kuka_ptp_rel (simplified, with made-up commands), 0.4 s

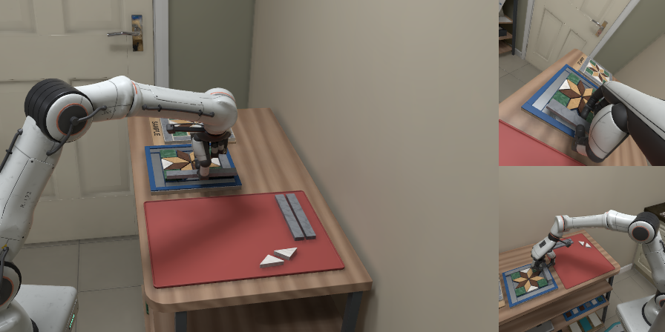R joints -43 27 84 22 63 -94, 450 535 48, 0 0 -100, -18 98 0, 8, tips 25 46 155, 25 86 157, 9 64 89, -14 60 80, -31 60 72. Torso joints 378. Base. Camera 520 -858 891, 4 86 -50, 100 -1 6

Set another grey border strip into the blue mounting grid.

PTP_REL {A1 -0.41, A2 0.54, A3 -0.16, A4 0.00, A5 0.06, A6 -1.06}
GRIP(0.0)
